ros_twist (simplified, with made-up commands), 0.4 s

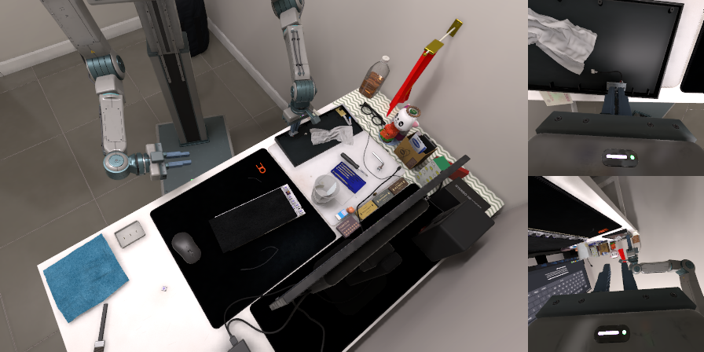R 430 10 886, -10 96 -28, -99 -6 16, 20. L 314 438 790, 1 0 -100, 30 -95 0, 4. Camera 952 102 1720, -43 16 -89, 23 97 6

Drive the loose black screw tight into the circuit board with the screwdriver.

right_twist: {linear: {x: 0.001, y: 0.000, z: -0.001}, angular: {x: 0.00, y: 0.00, z: 0.00}}
right_gripper: {position: 0.020}
left_twist: {linear: {x: 0.000, y: 0.002, z: 0.029}, angular: {x: 0.00, y: 0.00, z: 0.00}}
left_gripper: {position: 0.000}
